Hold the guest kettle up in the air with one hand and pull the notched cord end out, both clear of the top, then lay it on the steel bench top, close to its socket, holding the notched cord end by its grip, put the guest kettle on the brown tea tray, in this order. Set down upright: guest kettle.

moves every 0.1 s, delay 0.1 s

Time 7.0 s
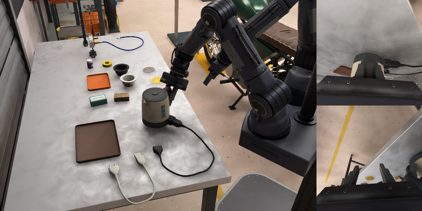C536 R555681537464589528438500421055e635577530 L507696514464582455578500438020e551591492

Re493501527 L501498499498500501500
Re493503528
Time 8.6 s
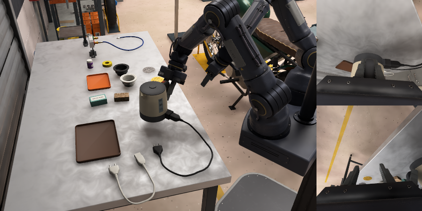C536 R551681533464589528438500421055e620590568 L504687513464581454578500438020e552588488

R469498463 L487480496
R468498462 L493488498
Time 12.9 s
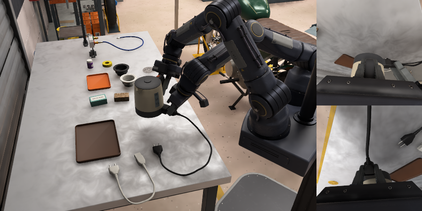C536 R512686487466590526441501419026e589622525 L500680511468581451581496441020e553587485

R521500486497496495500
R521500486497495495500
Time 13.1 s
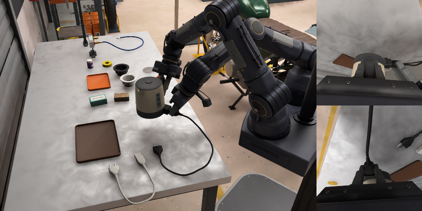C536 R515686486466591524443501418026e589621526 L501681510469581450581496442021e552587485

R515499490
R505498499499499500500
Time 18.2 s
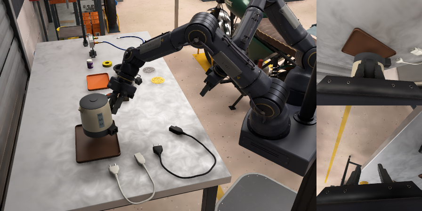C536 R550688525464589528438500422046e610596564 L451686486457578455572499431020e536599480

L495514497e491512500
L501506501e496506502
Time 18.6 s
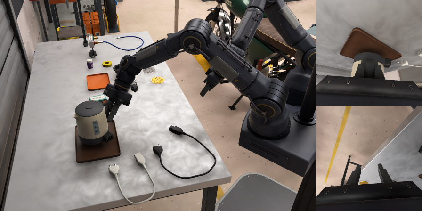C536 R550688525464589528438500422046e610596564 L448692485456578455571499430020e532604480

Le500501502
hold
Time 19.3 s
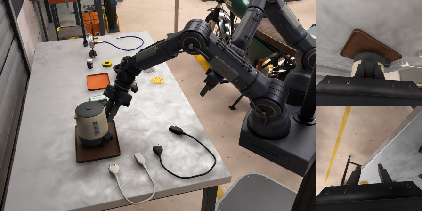C536 R550688525464589528438500422046e610596564 L447694485456578455571500430020e531605480

L502507501500500501500
L502504500
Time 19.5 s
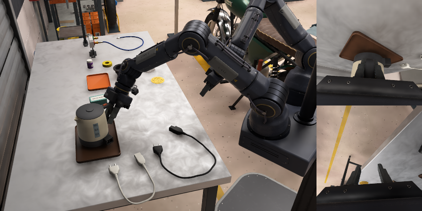C536 R550688525464589528438500422046e610596564 L447696485456577455571500430020e531606481

hold
L501499500
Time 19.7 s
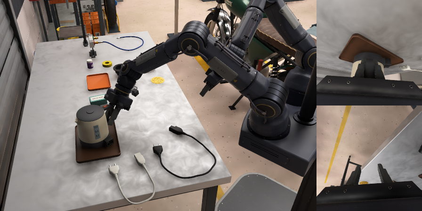C536 R550688525464589528438500422046e610596564 L448698485456578455571500430020e530606481

hold
hold
L501500500500500500526
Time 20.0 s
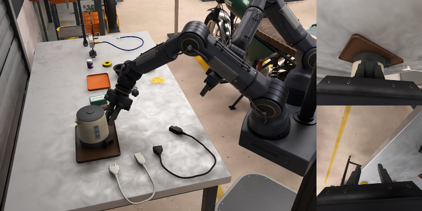C536 R550688525464589528438500422046e610596564 L448698485456577455571500430020e530607482

hold
hold
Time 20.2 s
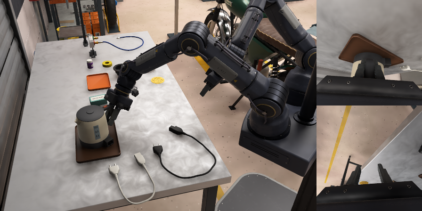C536 R550688525464589528438500422046e610596564 L447698485456578455571500430020e530607481

hold
hold
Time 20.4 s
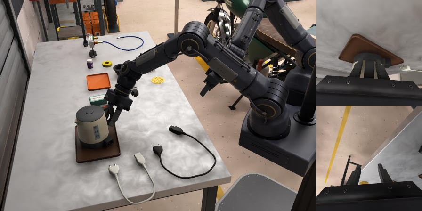C536 R550688525464589528438500422046e610596564 L447698485456578455571500430043e530607481

hold
hold
hold
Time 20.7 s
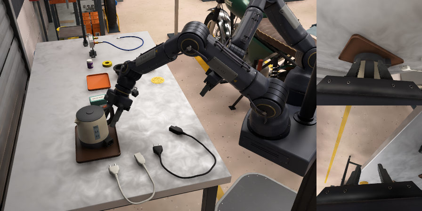C536 R550688525464589528438500422046e610596564 L447698485456578455571500430046e530607482

L504493503
L507487506
L512478511
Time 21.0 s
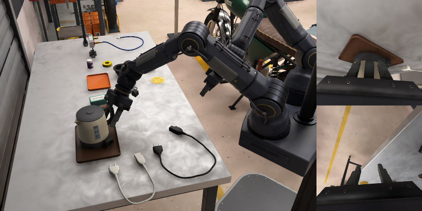C536 R550688525464589528438500422046e610596564 L448698486456578455571500430046e531607482

L516472513
L518465517
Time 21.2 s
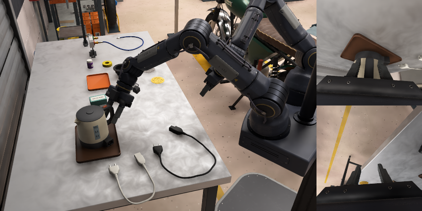C536 R550688525464589528438500422046e610596564 L450694487456578455571500430046e533604482

L520463519
L518465518
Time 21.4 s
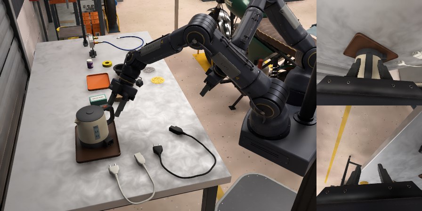C536 R550688525464589528438500422046e610596564 L453687491455578455571500430046e536600481

L517469515
L513478511
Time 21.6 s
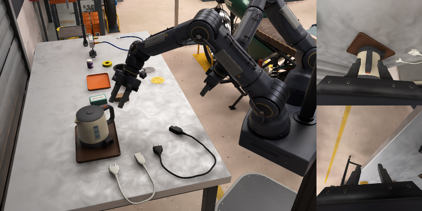C536 R550688525464589528438500422046e610596564 L457679495455577455571501430046e540596481

L509485507
L504492503
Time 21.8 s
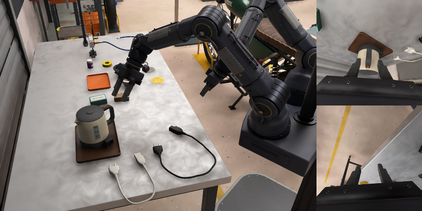C536 R550688525464589528438500422046e610596564 L460675497455578455571501430046e542594481

hold
hold
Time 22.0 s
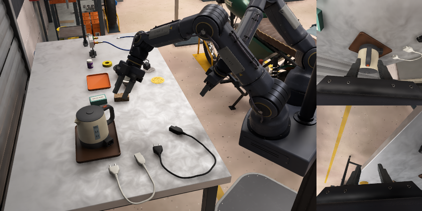C536 R550688525464589528438500422046e610596564 L460673498456578455571500430046e543593481

hold
hold
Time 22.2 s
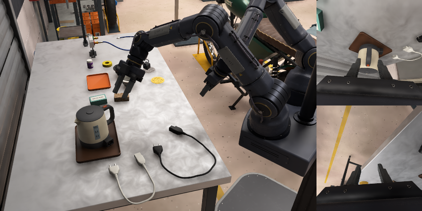C536 R550688525464589528438500422046e610596564 L460673498456578455571500430046e543593481

hold
hold
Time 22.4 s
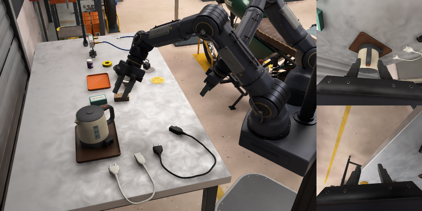C536 R550688525464589528438500422046e610596564 L460673498456578455571500430046e543593481

hold
hold
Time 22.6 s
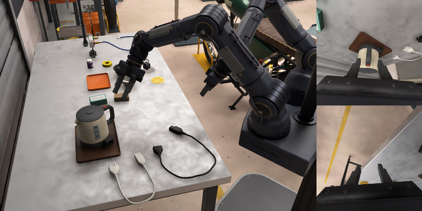C536 R550688525464589528438500422046e610596564 L460673498456578455571500430046e543593481

hold
hold
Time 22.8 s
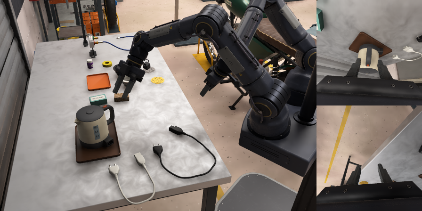C536 R550688525464589528438500422046e610596564 L460673498456578455571500430046e543593481

done
